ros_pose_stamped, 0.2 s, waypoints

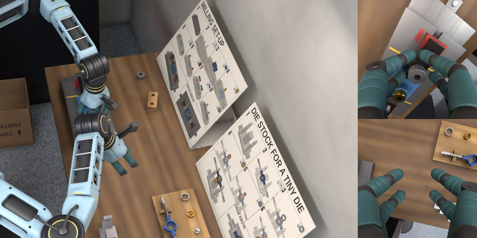R 463 -139 1036, 42 10 -90, 24 -97 0, 38, tips 19 -27 131, 19 27 131, -19 27 131, -19 -27 131. L 428 109 944, -1 0 -100, -85 -53 1, 3, tips 19 10 131, 19 -10 131, -19 -26 131, -19 26 131. Base. Camera 224 -1083 2387, 24 60 -76, 96 -28 8
right_pose: {position: {x: 0.4630, y: -0.1393, z: 1.0358}, orientation: {x: -0.969, y: -0.116, z: -0.217, w: 0.024}}
right_gripper: {position: 0.0376}
right_thumb: {thumb_x: 0.0186, thumb_y: -0.0270, thumb_z: 0.1312}
right_index: {index_x: 0.0186, index_y: 0.0268, index_z: 0.1311}
right_middle: {middle_x: -0.0186, middle_y: 0.0266, middle_z: 0.1309}
right_ring: {ring_x: -0.0186, ring_y: -0.0269, ring_z: 0.1311}
left_pose: {position: {x: 0.4285, y: 0.1095, z: 0.9443}, orientation: {x: 0.875, y: -0.485, z: -0.004, w: 0.001}}
left_gripper: {position: 0.0030}
left_thumb: {thumb_x: 0.0186, thumb_y: 0.0096, thumb_z: 0.1309}
left_index: {index_x: 0.0186, index_y: -0.0096, index_z: 0.1311}
left_middle: {middle_x: -0.0186, middle_y: -0.0259, middle_z: 0.1309}
left_ring: {ring_x: -0.0186, ring_y: 0.0261, ring_z: 0.1307}
base: {forward: 0.0000, left: 0.0000, turn_left: 0.000}

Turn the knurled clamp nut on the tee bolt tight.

right_pose: {position: {x: 0.4631, y: -0.1393, z: 1.0361}, orientation: {x: -0.969, y: -0.116, z: -0.218, w: 0.024}}
right_gripper: {position: 0.0381}
right_thumb: {thumb_x: 0.0186, thumb_y: -0.0274, thumb_z: 0.1305}
right_index: {index_x: 0.0186, index_y: 0.0271, index_z: 0.1312}
right_middle: {middle_x: -0.0186, middle_y: 0.0274, middle_z: 0.1313}
right_ring: {ring_x: -0.0186, ring_y: -0.0271, ring_z: 0.1312}
left_pose: {position: {x: 0.4356, y: 0.1188, z: 0.9447}, orientation: {x: 0.984, y: -0.178, z: -0.001, w: -0.001}}
left_gripper: {position: 0.0029}
left_index: {index_x: 0.0186, index_y: -0.0092, index_z: 0.1310}
left_middle: {middle_x: -0.0186, middle_y: -0.0262, middle_z: 0.1309}
left_ring: {ring_x: -0.0186, ring_y: 0.0264, ring_z: 0.1307}
base: {forward: -0.0001, left: 0.0002, turn_left: 0.000}
